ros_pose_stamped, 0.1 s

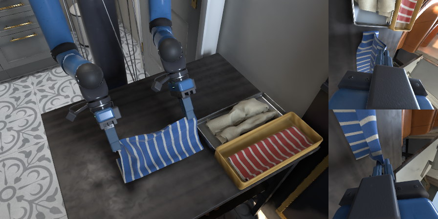R 567 -179 132, 63 0 -78, 78 0 63, 10. L 568 83 133, 63 0 -78, 78 0 63, 3. Base. Camera 1011 -237 790, -58 30 -76, 46 89 -1
right_pose: {position: {x: 0.5673, y: -0.1791, z: 0.1319}, orientation: {x: 0.666, y: 0.667, z: 0.236, w: 0.238}}
right_gripper: {position: 0.0095}
left_pose: {position: {x: 0.5679, y: 0.0834, z: 0.1329}, orientation: {x: 0.666, y: 0.667, z: 0.236, w: 0.235}}
left_gripper: {position: 0.0026}
base: {forward: 0.0000, left: 0.0000, turn_left: 0.000}

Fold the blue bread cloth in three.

right_pose: {position: {x: 0.5526, y: -0.1791, z: 0.1168}, orientation: {x: 0.668, y: 0.669, z: 0.230, w: 0.232}}
right_gripper: {position: 0.0086}
left_pose: {position: {x: 0.5523, y: 0.0834, z: 0.1178}, orientation: {x: 0.668, y: 0.669, z: 0.230, w: 0.229}}
left_gripper: {position: 0.0046}
